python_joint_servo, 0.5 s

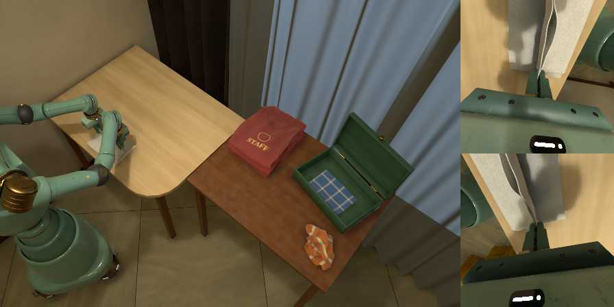R joints 56 7 -55 65 84 -118 -7, 521 -71 72, -4 0 -100, 100 0 -4, 3. L joints 50 8 -48 71 82 -125 -5, 509 88 72, -4 0 -100, -100 0 4, 3. Torso joints 369. Base. Camera 92 -1134 1615, 41 34 -84, 66 -75 2
right.servo_j([0.974, 0.122, -0.962, 1.131, 1.467, -2.055, -0.117])
right.gripper.move(0.003)
left.servo_j([0.874, 0.138, -0.829, 1.240, 1.423, -2.179, -0.090])
left.gripper.move(0.003)
torso.move(0.369)
base.move(0.000, 0.000, 0.000)

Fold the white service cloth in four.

right.servo_j([1.052, -0.034, -0.962, 0.664, 1.322, -1.777, -0.454])
right.gripper.move(0.006)
left.servo_j([0.944, 0.021, -0.811, 0.848, 1.247, -1.913, -0.396])
left.gripper.move(0.002)
